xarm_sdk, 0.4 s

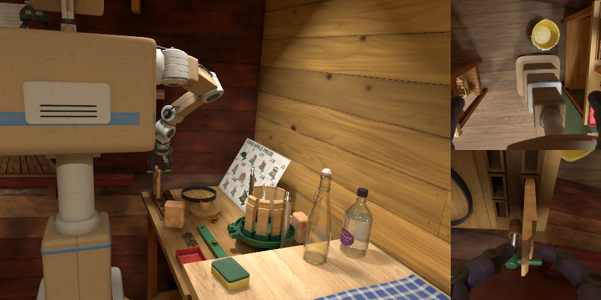R 481 -322 964, 48 1 -88, -3 100 0, 24, tips 0 -20 145, 0 20 146. L 390 123 1452, 0 0 -100, 0 -100 0, 126, tips 0 75 146, 0 -74 147. Base. Camera -1060 -61 1476, 91 -34 -25, -33 -94 6
right.set_servo_cartesian([481.1, -322.2, 964.2, -179.8, 28.7, -178.2])
right.set_gripper_position(159)
right.move_thumb(0.0, -20.1, 145.5)
right.move_index(0.0, 20.1, 146.5)
left.set_servo_cartesian([390.3, 123.1, 1451.7, -179.9, 0.1, 0.0])
left.set_gripper_position(850)
left.move_thumb(0.0, 74.6, 146.0)
left.move_index(0.0, -74.1, 146.5)
base.move(0.0, 0.0, 0.0)

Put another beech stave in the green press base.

right.set_servo_cartesian([480.7, -322.3, 947.6, -179.8, 28.8, -178.1])
right.set_gripper_position(154)
right.move_index(0.0, 19.1, 146.4)
left.set_servo_cartesian([390.5, 123.1, 1451.6, -179.8, 0.1, 0.0])
base.move(0.0, -0.1, 0.0)
